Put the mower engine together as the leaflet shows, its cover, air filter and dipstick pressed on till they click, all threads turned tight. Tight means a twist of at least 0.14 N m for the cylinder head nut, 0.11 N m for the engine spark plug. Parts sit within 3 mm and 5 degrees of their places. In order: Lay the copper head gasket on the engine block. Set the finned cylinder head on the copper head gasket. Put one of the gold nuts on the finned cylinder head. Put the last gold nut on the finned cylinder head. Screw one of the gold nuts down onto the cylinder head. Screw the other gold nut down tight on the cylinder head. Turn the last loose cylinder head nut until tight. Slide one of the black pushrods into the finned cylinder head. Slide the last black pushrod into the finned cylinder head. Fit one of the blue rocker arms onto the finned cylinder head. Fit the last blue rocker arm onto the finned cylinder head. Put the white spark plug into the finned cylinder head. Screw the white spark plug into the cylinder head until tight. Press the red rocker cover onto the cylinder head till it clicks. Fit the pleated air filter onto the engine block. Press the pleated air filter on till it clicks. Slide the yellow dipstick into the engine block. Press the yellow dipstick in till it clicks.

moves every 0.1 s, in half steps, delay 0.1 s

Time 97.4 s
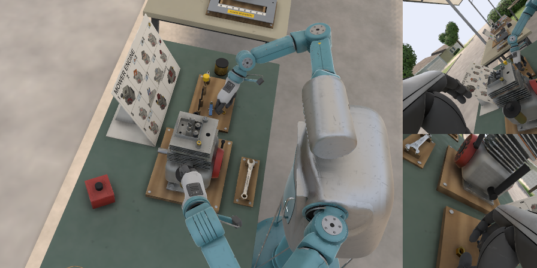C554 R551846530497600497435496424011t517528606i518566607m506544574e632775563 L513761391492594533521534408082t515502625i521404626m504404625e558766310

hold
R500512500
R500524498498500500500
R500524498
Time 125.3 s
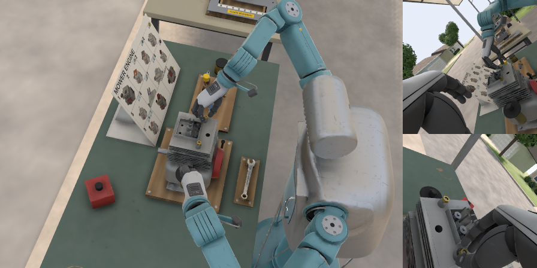C554 R528786476500600500413500450013t515533624i521561626m504561625e589739548 L514761391492594533521534408082t515502625i521404626m504404625e558766310

R500500502500396500500e455590510
R499502506500392498500
R500502502500390500500
R500502498500388500500
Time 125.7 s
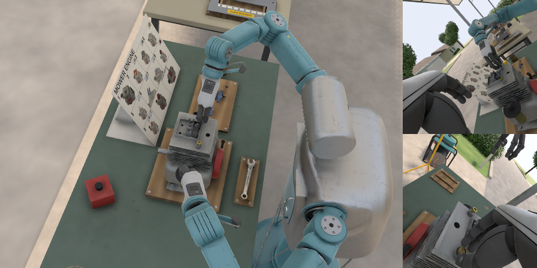C554 R528786476500600500473500404013t515533624i521561626m504561625e581755550 L513761391492594533521534408082t515502625i521404626m504404625e558767310

R500504500502388500500e428512440
R498504501502388500500
R498504501502388500500e434492421
R498504500502394500500
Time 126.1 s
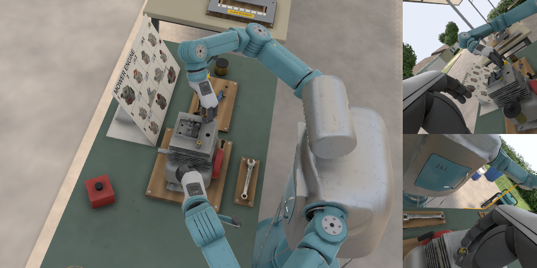C554 R528787477500600499553500415013t515533624i521561626m504561625e567759538 L514760391492594533521534408082t515502625i521404626m504404625e558767310

R498502500502404500500e457486428
R499504498504414501500e474452434
R498504500504424501500e494414439
R500502502502434500500e505412444 Le500500500
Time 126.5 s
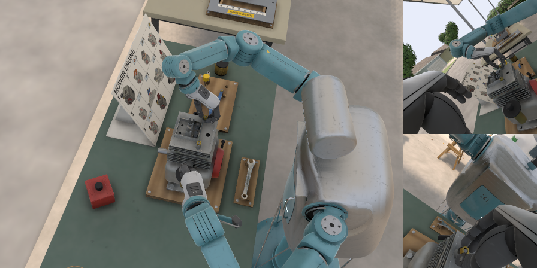C554 R527788476500600500595500469013t515533624i521561626m504561625e557754522 L513761391492594533521534408082t515502625i521404626m504404625e558767310

R500500502500458502500e508444465
hold
hold
hold
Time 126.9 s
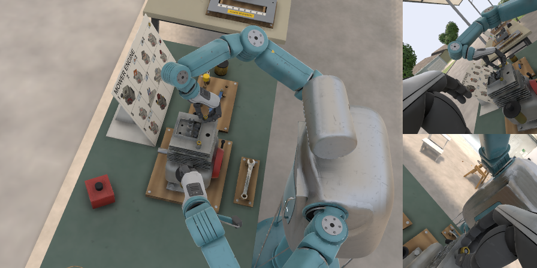C554 R527788476500600500600500494013t515533624i521561626m504561625e558742514 L514761391492594533521534408082t515502625i521404626m504404625e558767310

R500500500502506500500t500502500i500497500m500498500
R500500500500514500500t500505500i500494500m500495500
R500500500500532500500t500505500i500494500
R500500500500554500500t500505500i500498499m500498500e517494531
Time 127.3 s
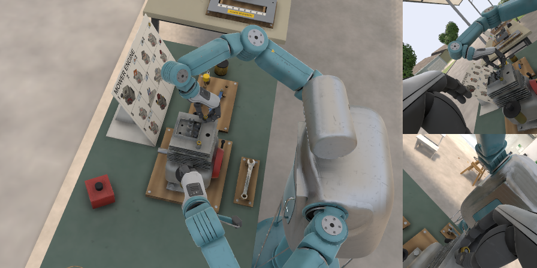C554 R527788476500600500599500486008t515535625i521558626m504559626e558742515 L514761391492594533521534408082t515502625i521404626m504404625e558767310

R500500500500580500500t500504498i500496498m500499499
R502502500500600500500t501508497i500494497m500497498e543508578
R502500500498610500500t501510496i499491497m500496498e548530594
R500498500498612501500
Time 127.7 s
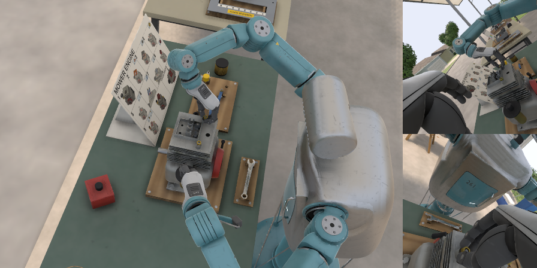C554 R528788477500600501571501430006t515536624i521557625m504559626e564742526 L514761391492594533521534408082t515502625i521404626m504404625e558767310

R500498498500612502500i499493498
R500500498500612500500
R499500498500612500500e577474547
R498498500498610501500
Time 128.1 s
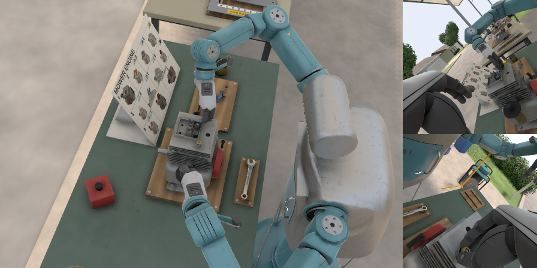C554 R528788476500600501495501400006t515536624i521556625m504559626e579744543 L514761391492594533521534409082t515502625i521404626m504404625e558766310

R498498500498604501500e568446510
R499500498500596500500
R498500500500590500500
R498500500500584500500e525438465
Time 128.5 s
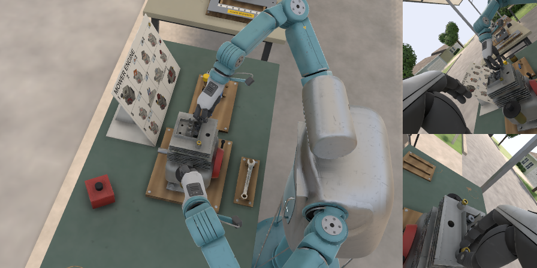C554 R528788476500600501429501430006t515536624i521556625m504559626e593732546 L514761391492594533521534408082t515502625i521404626m504404625e558767310

R498500500500582500500e503460468
R498500500500586500500e483476469
R498500501500594500500e461488464
R496500501500600502500e441496455
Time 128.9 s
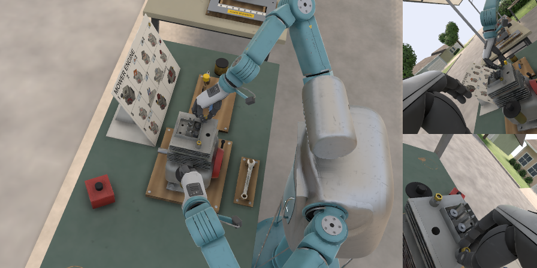C554 R528788475500600501401500486005t515536624i521556625m504558625e594723538 L514761391492594533521534408082t515502625i521404626m504404625e558767310

R496500501500608502500e425504445
R498498501498612501500t503510497
R498500501500612500500
R498500501500612500500
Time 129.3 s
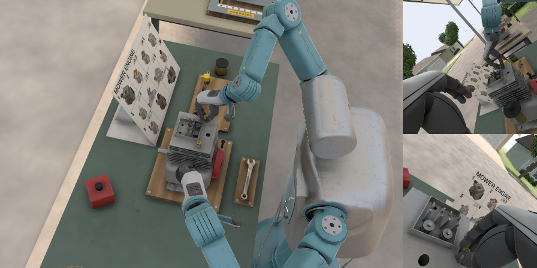C554 R527788475500600500421500561005t515536624i521556625m504558625e580722526 L513761391492594533521534408082t515502625i521404626m504404625e558767310

R498500501500612500500
R500498502500610500500
R500500502500610500500e467508433
R500500502500610500500e474508438
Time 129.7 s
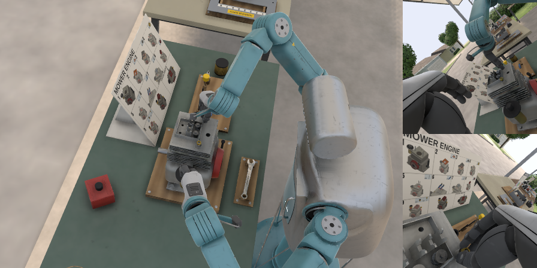C554 R527788476500600500493500600005t516536624i521556625m504558625e571720508 L513761391492594533521534408082t515502625i521404626m504404625e558767310

R500498502500610500500
R500500500500600500500e485510459
R502500500500580500500t501510497i500495498m501495497e505486444
R500498498500552502500e512480447
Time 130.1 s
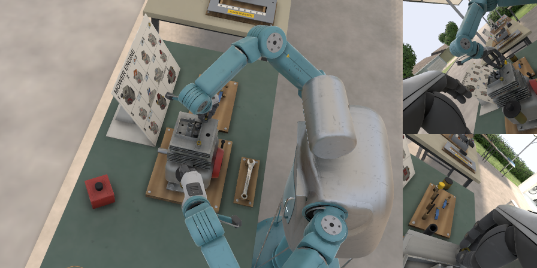C554 R527788476500600500565500576006t516536624i521555625m504559625e566722497 L513761391492594533521534408082t515502625i521404626m504404625e558767310

R500498498500522502500
hold
hold
hold
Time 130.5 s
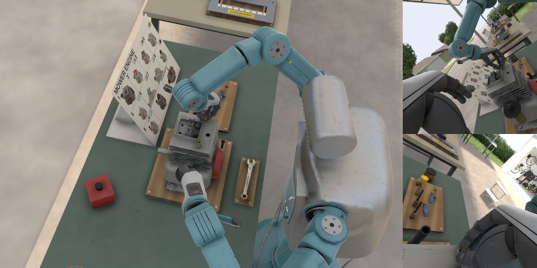C554 R527788476500600500576500565006t516537624i522556625m505559625e567720490 L513761391492594533521534408082t515502625i521404626m504404625e558767310

hold
R500498500500496500500t501507498i499496499m500496499
R500496500500490500500t500502499i500499499m500499499
R500496500500470500500t500499500i500501500m500501500e497504522
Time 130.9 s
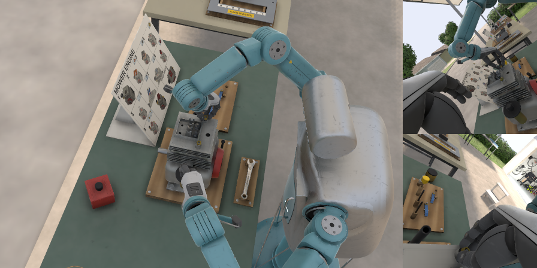C554 R527788476500600500575500567006t516537624i522556626m505559625e568720490 L513761391492594533521534408082t515502625i521404626m504404625e558767310

R500496498500446500500t500499500i500501500m500502500e500502533
R500496498500420500500t500498500i500502500m500502500
R500496498500400500500m500502500e521486542
R502496499500390500500m501500500
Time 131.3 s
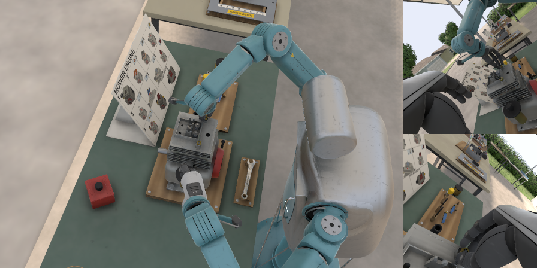C554 R527787476500600500536500593010t516534624i522559625m505561625e569719495 L513761391492594533521534408082t515502625i521404626m504404625e558767310

R500496500500388500500m500499500e519502576
R500496498500390500500
R500500500500390500500t500499500i500501500
R502500500500390500500t499499500
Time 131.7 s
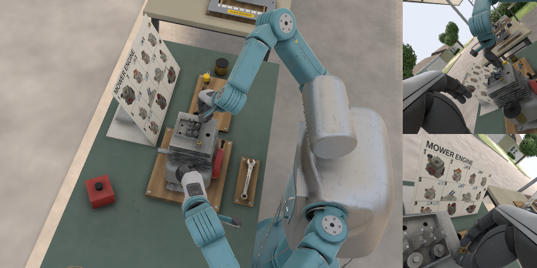C554 R527787475500600500454500589011t516534624i522559625m505560625e574719511 L514761391492594533521534409082t515502625i521404626m504404625e558767310

R502500500500390500500i499501500
R502500500500390500500i499501500e544544601
R502500500500390500500m500501500
R502500500500392500500
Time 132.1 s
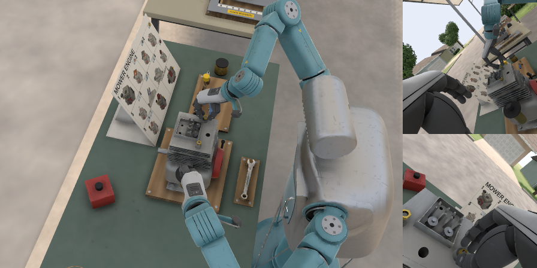C554 R527787475500600500403500526012t515533624i521560625m505560625e582725532 L514761391492594533521534409082t515502625i521404626m504404625e558767310

R501500502500394498500e534564572
R501502504500398498500
R500500502500400500500
R500502502500400500500e479582526
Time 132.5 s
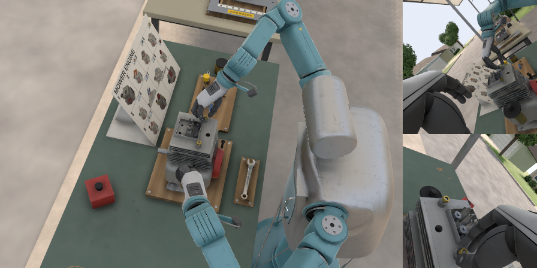C554 R528787476500600500413500450013t515533624i521561625m505561625e589739548 L514760391492594533521534409082t515502625i521404626m504404625e558767310

R500500502500396500500e455590510
R499502504500392500500 Le502496499
R500502502500390500500
R500500500502388500500
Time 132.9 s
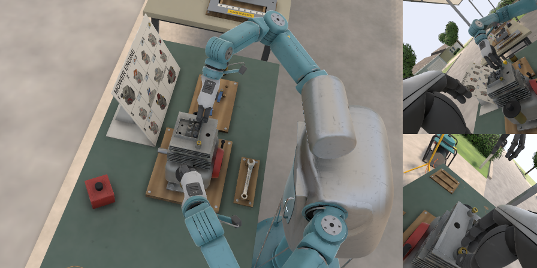C554 R528787476500600500473500404013t515533624i521561625m505561625e582755550 L513761391492594533521534408082t515502625i521404626m504404625e558767310

R498504501502388500500
R496506501500388500500e426508429
R498506500502388500500e433492420
R500502500502394500500
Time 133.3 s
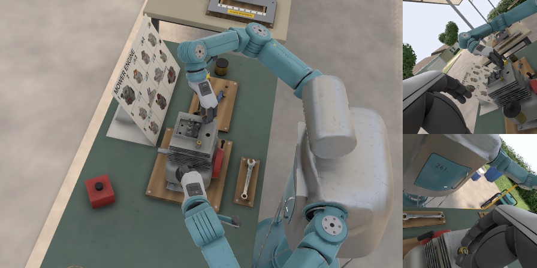C554 R527788476500600499553499415013t515533624i521561625m505561625e567759538 L513761391492594533521534408082t515502625i521404626m504404625e558766310

R500502500502404500500e455488428
R498506500504414501500e474452434
R498502500504424501500e492418438
R500500500501434502500e505414444 Le500502500
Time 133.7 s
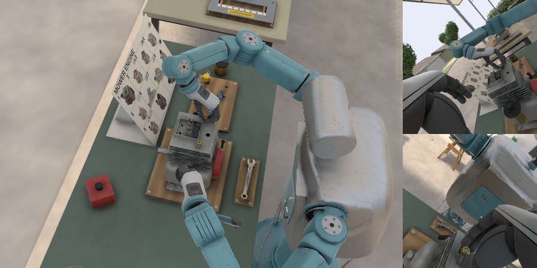C554 R527788476500600500595499469013t515533624i521561625m505561625e557754522 L513761391492594533521534408082t515502625i521404626m504404625e558766310

R500500502501458502500e505444462
hold
R500500502500498500500
hold
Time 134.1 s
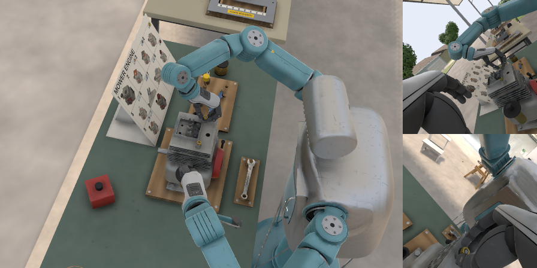C554 R527788477500600500600500494013t515533624i521561625m505561625e558742514 L514761391492594533521534408082t515502625i521404626m504404625e558766310

Rt500501500i500498500m500499500
R500500498500504500500t500504500i500495500m500495500
R500500498500512500500i500495500
R500502500500530500500t500504500i500494500m500495500
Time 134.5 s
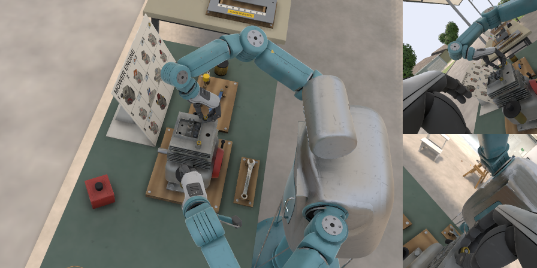C554 R527788476500600500600500492009t515535624i521558626m505559625e558742515 L514761391492594533521534408082t515502625i521404626m504404625e558766310

R500502500500550500500t500502499i500498499m500500499e514496528
R500502500500574502500t501506498i500496498m500499499
R500500500500596502500t501510497i499494497m500497498
R502500500500608500500t501508498i499495498e550514586
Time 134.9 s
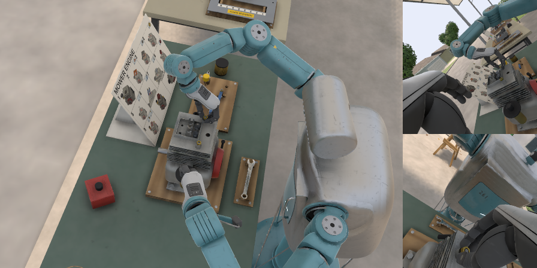C554 R527788476499600501586501449007t515536624i522557625m504559625e561742521 L514761391492594533521534409082t515502625i521404626m504404625e558766310

R502500500498612500500t501508497i499494498m500496498e556528591
R500500500498612500500t501509497
R500500500500612500500
R499500498500612502500e580474552
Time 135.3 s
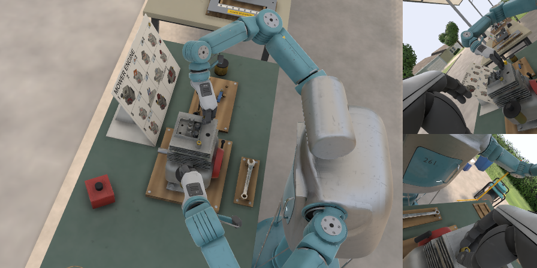C554 R528788476500600501521501402006t515536624i521556625m504559625e574745539 L514761391492594533521534409082t515502625i521404626m504404625e558767310

R496500499500612502500
R498500500500604502500e567448514
R498500500500594502500
R498500500498588501500e545428474
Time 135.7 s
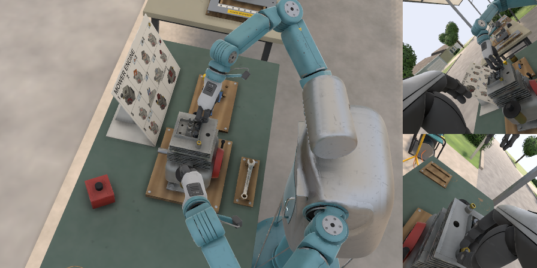C554 R528788476500600501445501417006t515536624i521556625m504559625e589737547 L514760391492594533521534408082t515502625i521404626m504404625e558766310

R498500500498584500500e529434464
R498500500500582498500e508456467
R498500500500584500500e487474470
R498500501500592500500e467486467
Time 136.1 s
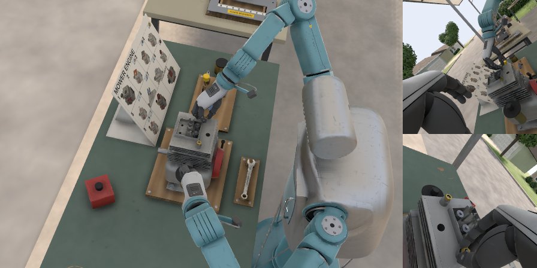C554 R528788475500600500406500465006t515536624i521556625m504560625e595725541 L514761391492594533521534409082t515502625i521404626m504404625e558766310

R496500501500598500500e444494458
R496500501500606500500e426504448
R498500501500610502500e426498431
R498500501500612502500
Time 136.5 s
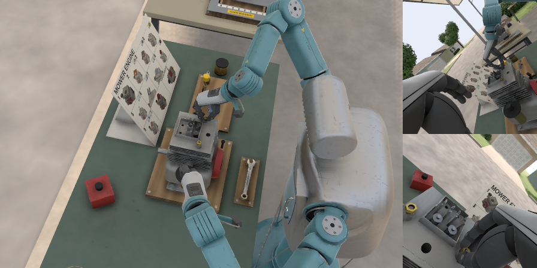C554 R527788475500600500407500538006t515536624i521556625m504558625e584723532 L514761391492594533521534408082t515502625i521404626m504404625e558766310

R498500501500612500500
R498500501500612500500e460486408
R500500502500612500500
R500500502500610500500
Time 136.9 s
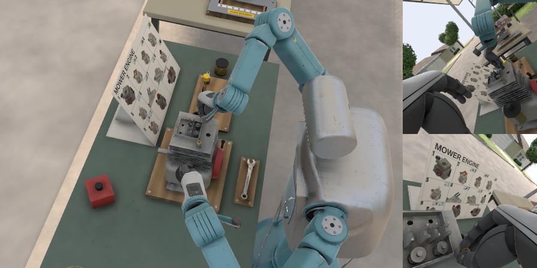C554 R527788475500600500466500594006t515536624i521556625m504559625e573720513 L513761391492594533521534408082t515502625i521404626m504404625e558766310

R500500502500610500500e474506436
R501500502500610500500
R501500502500604500500e479512458
R502500500500586498500e500492447
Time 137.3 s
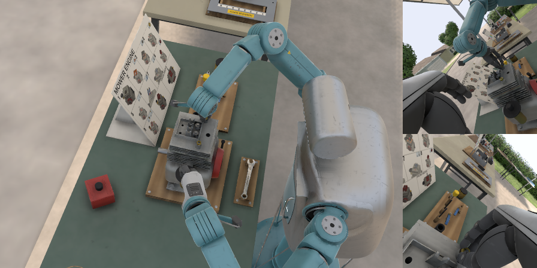C554 R527789476500600500547500588006t515536624i521556625m504559625e567722500 L513761391492594533521534408082t515502625i521404626m504404625e558766310

R502500499500562500500e512478439
R500498498500530502500
hold
hold
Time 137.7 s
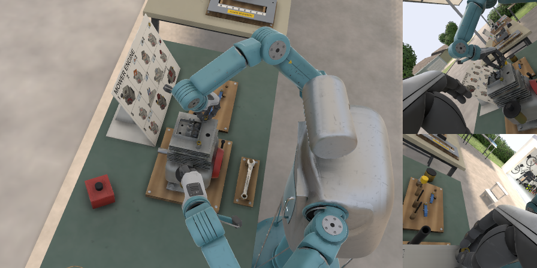C554 R527788476500600501576500565006t515537624i521556625m504559625e567720490 L514761391492594533521534408082t515502625i521404626m504404625e558766310

hold
R500500498500496500500t501505499i500497499m500497499
R500498498500490500500t500501500i500499500m500499500
R500498498500470500500t500499500i500501500m500501500e499504522
R500498498500446500500t500499500i500501500m500502500
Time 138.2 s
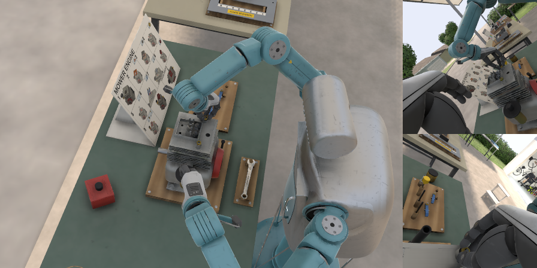C554 R527788476500600500574500568006t515536624i521557625m504559625e568720490 L513761391492594533521534408082t515502625i521404626m504404625e558766310

R500498500500418500500t500498500i500501500m500502500e515488530
R502498499500398500500t500497500i500502500m500503500e518488547
R502498499500390500500t500494500i500507500m500505500e518494564
R500498500500390500500t500494500i499508499m500504500e517504576
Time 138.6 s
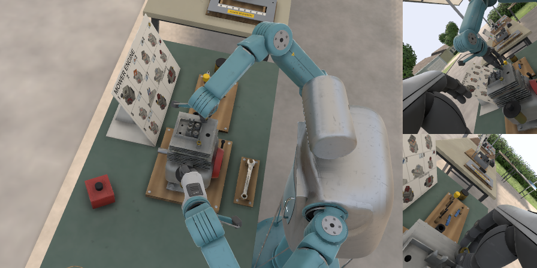C554 R527788476500600500525500597012t515534624i521559626m504561625e570718498 L514760391492594533521534409082t515502625i521404626m504404625e558766310

R500498498500390500500t500496500i500505500
R500500498500390500500
R502498500500390500500
R502500500500390500500i500499500e542528598
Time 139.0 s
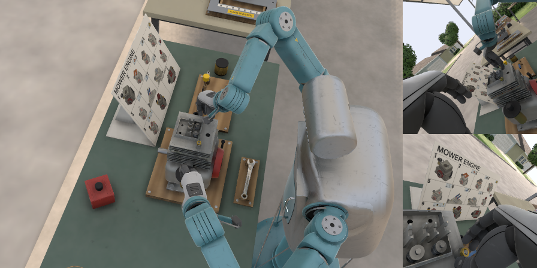C554 R527788475500600500445500584022t515529624i521566626m504565625e575719515 L513761391492594533521534409082t515502625i521404626m504404625e558766310

R502500500500390500500
R502500500500390498500
R501500502500392498500e543562588
R501502502500394500500
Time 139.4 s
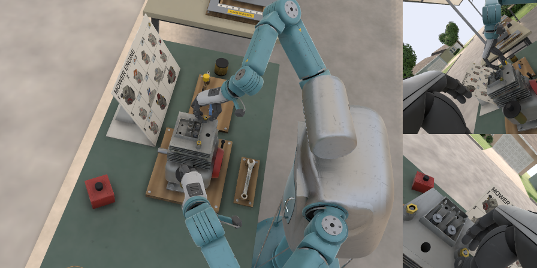C554 R528788475500600500401500516022t515528624i521565626m504565625e584729537 L514761391492594533521534409082t515502625i521404626m504404625e558766310

R501500502500398500500
R499500504500402500500
R498500501500402500500e480578524
R500502502500400500500e456588510
